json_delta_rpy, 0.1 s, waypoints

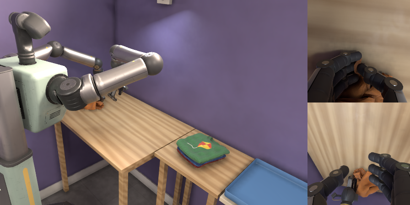R 510 -122 201, 26 23 -94, -95 23 -20, 35, tips 0 -27 145, 23 26 147, 0 25 147, -23 26 147. L 683 158 18, 7 2 -100, -26 -96 -3, 0, tips 0 6 142, 23 -4 144, 0 -12 147, -23 -6 144. Base. Camera -549 -923 788, 80 41 -43, 48 -87 6

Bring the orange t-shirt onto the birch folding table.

{"right": {"position": {"x": -0.2, "y": -1.6, "z": 0.1}, "rotation": {"roll": 0.3, "pitch": 0.0, "yaw": 0.0}, "grip": 0.29, "thumb": {"thumb_x": 0.0, "thumb_y": -0.2, "thumb_z": -0.1}, "index": {"index_x": 0.0, "index_y": -0.7, "index_z": -0.1}, "middle": {"middle_x": 0.0, "middle_y": 0.1, "middle_z": -0.1}, "ring": {"ring_x": 0.0, "ring_y": 0.6, "ring_z": 0.0}}, "left": {"position": {"x": -1.6, "y": -1.6, "z": 0.5}, "rotation": {"roll": -0.2, "pitch": -0.1, "yaw": 0.0}, "thumb": {"thumb_x": 0.0, "thumb_y": -6.6, "thumb_z": -3.1}, "index": {"index_x": 0.0, "index_y": 0.5, "index_z": 0.0}, "middle": {"middle_x": 0.0, "middle_y": 8.0, "middle_z": -2.8}, "ring": {"ring_x": 0.0, "ring_y": 1.9, "ring_z": 0.1}}, "base": {"forward": 0.0, "left": 0.2, "turn_left": 0.0}}
